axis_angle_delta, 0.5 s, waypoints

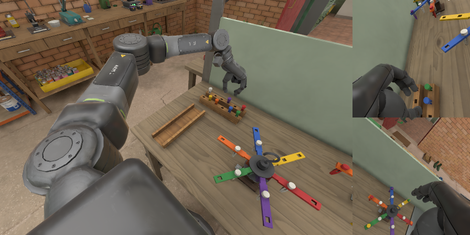R 416 -286 510, 0 0 -100, 100 0 0, 96, tips 15 -12 123, 21 106 124, 4 106 125, -13 107 122, -28 104 102. L 585 246 182, -1 -1 -100, -50 87 0, 26, tips 15 -26 125, 24 -67 125, 6 -68 125, -10 -40 66, -21 -39 59. Base. Head 45 48. Camera 59 56 589, 45 47 -75, 71 -71 -2

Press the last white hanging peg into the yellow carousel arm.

right position: 0.0 -0.1 0.0; rotation: 0.71 0.70 0.03 0.4
left position: 5.8 10.7 -3.6; rotation: 0.00 0.00 1.00 32.2; thumb: 0.0 0.0 0.0; index: 0.0 0.1 0.0; middle: 0.0 0.0 0.0; ring: 0.0 0.0 -0.1; little: 0.0 0.0 0.0
base: 0.0 0.0 0.0
head: -0.1 0.0
